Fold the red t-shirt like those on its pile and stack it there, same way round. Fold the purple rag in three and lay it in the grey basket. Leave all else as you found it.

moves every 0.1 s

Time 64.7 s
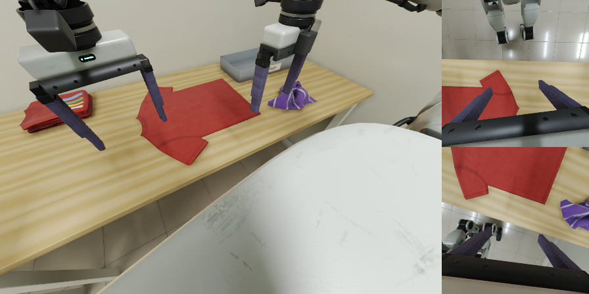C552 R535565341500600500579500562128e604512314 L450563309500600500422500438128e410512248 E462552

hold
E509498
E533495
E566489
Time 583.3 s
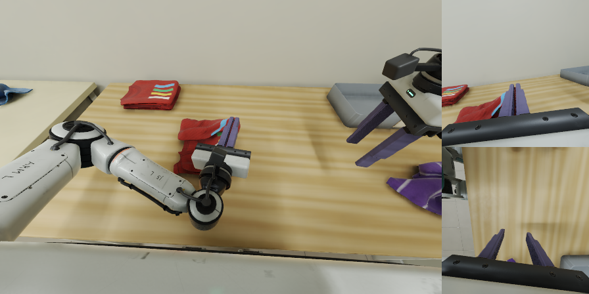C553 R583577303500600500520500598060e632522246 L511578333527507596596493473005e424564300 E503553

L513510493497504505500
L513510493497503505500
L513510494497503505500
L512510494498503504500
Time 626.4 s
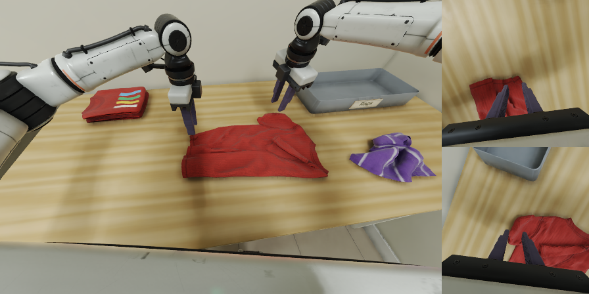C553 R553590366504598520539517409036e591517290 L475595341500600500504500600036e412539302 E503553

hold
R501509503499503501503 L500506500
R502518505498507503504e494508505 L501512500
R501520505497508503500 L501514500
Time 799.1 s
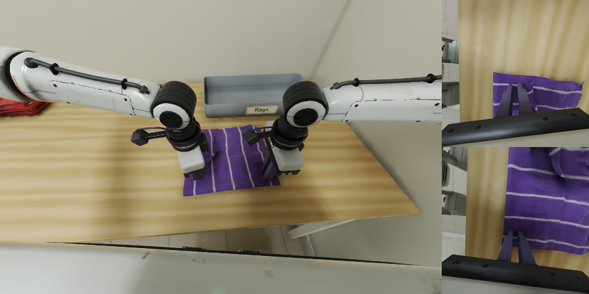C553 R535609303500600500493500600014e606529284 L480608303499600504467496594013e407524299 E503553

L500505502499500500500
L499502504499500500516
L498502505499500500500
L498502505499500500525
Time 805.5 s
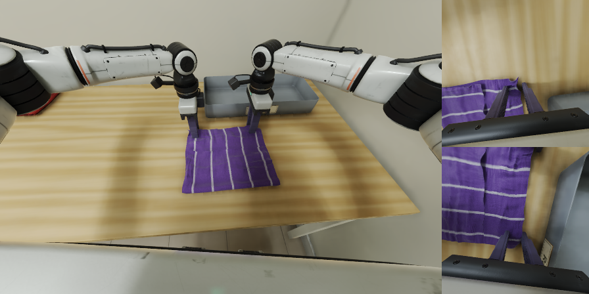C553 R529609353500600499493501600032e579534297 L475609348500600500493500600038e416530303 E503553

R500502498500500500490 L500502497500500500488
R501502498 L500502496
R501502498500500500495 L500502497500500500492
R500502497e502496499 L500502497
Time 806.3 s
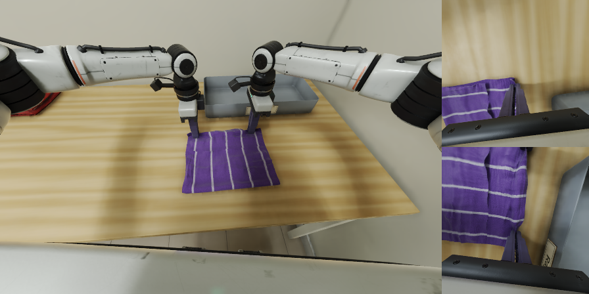C553 R529609351500600500493500600004e580532297 L476609345500600500493500600004e415529303 E503553

R501502495500500500495 L499502495500500500495
hold
hold
R500502499
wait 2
R500499499 L500499499
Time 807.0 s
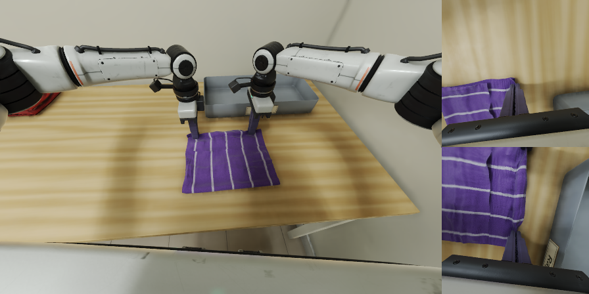C553 R529609350500600500493500600003e582532297 L475609344500600500493500600002e414529303 E503553

R500495499 L500495499
R501491498 L500491498
R501489497 L500489497
R500489495502500500500 L500489495502500500500
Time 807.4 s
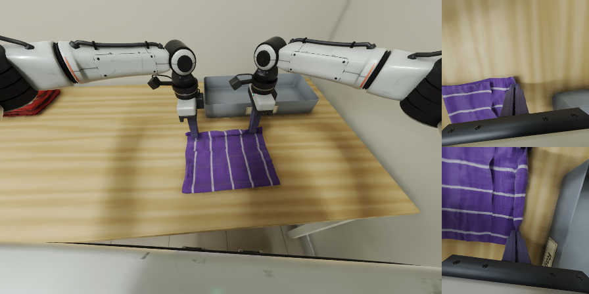C553 R529606349500600500493500600003e583531296 L475606343500600500493500600002e413528302 E503553

R500489493503500500500 L500489493503500500500
R501488490504500500500 L500488490504500500500
R501487487504500500500 L501487488504500500500
R502488485504500501500 L501487485504500501500
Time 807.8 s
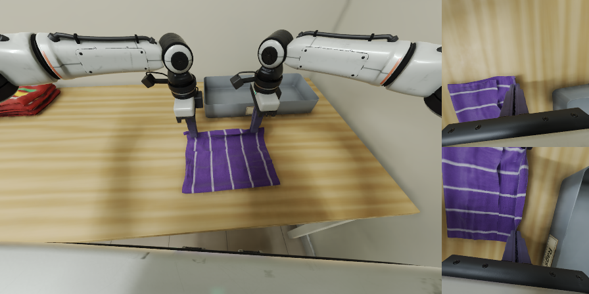C553 R530601344500600506493494600003e588527294 L476601339500600506493494600002e410524300 E503553

R503488483504500501500 L501489483504500501500e493488495
R503490479503500500500 L502490480504500500500
R502491477503500500500 L501491477503500500500
R502493475504500500500 L501493476504500500500
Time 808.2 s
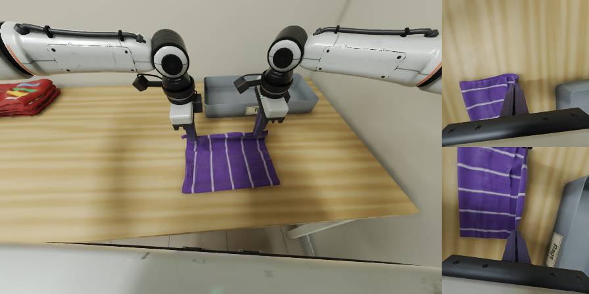C553 R531596336499599512493488599003e596524290 L476596330499599512493488599002e406520298 E503553

R503495474504500500500 L502495475504500501500
R503497474504500500500e514493490 L502497474504500501500
R503499474504500500500 L502499475504500500500
R503502475504500501500 L501502476503500500500
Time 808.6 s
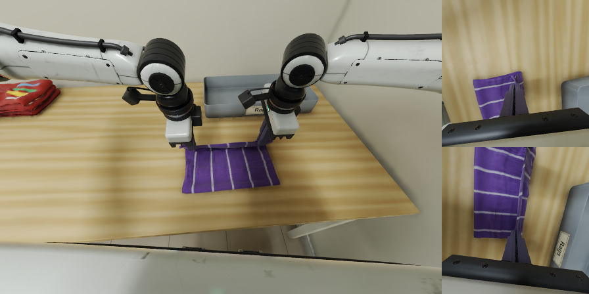C553 R532594324499598519493481598003e603522285 L477595319499598519493481598002e404518296 E503553

R503504476503500501500 L501504477504500501500e503495500
R503507479503500500500 L501506479504500501500e505496501
R502508482504500500500 L501507481504500500500e504497501
R502509484504500500500 L501509484504500500500e505501503
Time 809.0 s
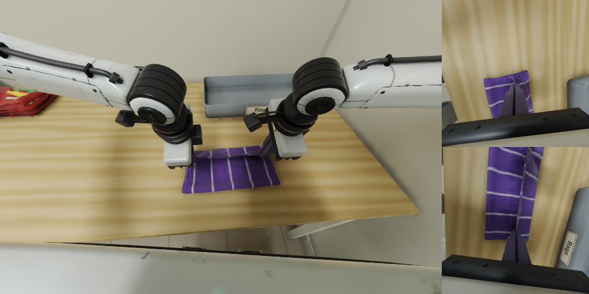C553 R533597315498597525493475597002e607523282 L477597310499597525493475596002e405516297 E503553

R502510486504500500500 L501510487504500501500e507504505
R502511490504500500500 L500511490504500501500e508502504
R501510492504500500500 L500511492504500501500e507504505
R501509494504500500500 L500509494503500500500e506503503
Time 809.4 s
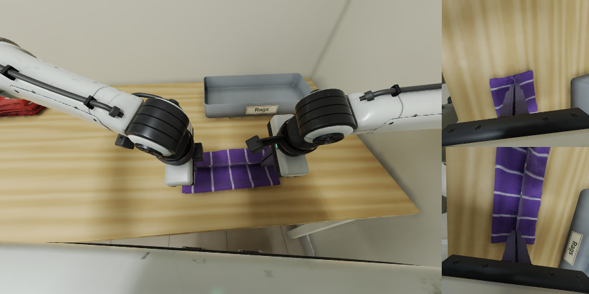C553 R533601310497595531493469595002e609525281 L478601305498595532494468595002e408518299 E503553

R501510496 L500509496502500500500e505504503
R501509498501500500500 L500509498
R500507499 L499508499
R500505499 L499505499
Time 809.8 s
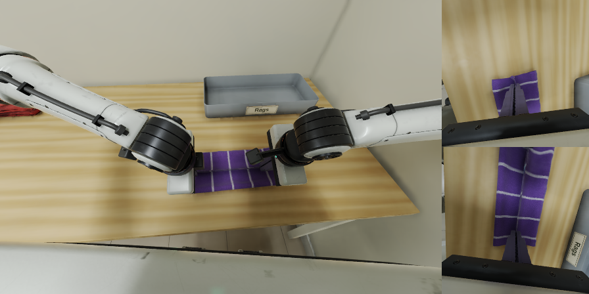C553 R533605308497594534494466594002e609527281 L478605304498594533494467594002e410520300 E503553

hold
hold
hold
R501499500501500499518 L500499500501500500518
R501498500501500499540 L500498499501500500540
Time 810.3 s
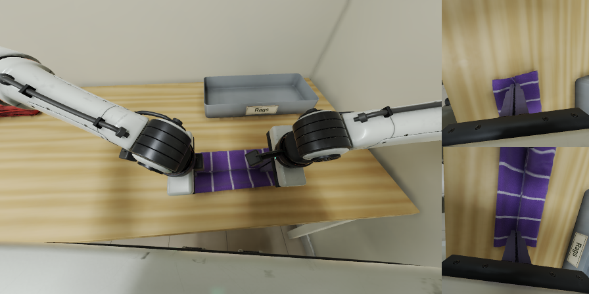C553 R533606308497594534493466594002e609527281 L478606303498594534494466594002e410520300 E503553

R501498498500500500540 L500498498501500501540
R501497496500500500540 L500497497500499501540
R500495494500500500540 L500495496500500500540
R500494494500500500540 L500494495500500500538
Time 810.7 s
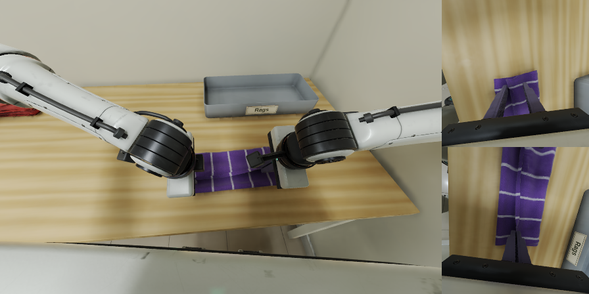C553 R533604307498594534493466594002e609526281 L478604302497594534494466594046e410519300 E503553

R500493496498500500540 L500493496498500500500
R501493497496500500540 L501493497496500500500
R501492497494500499540 L500493498493500499500
R501492496492500499537 L500492497491500499500
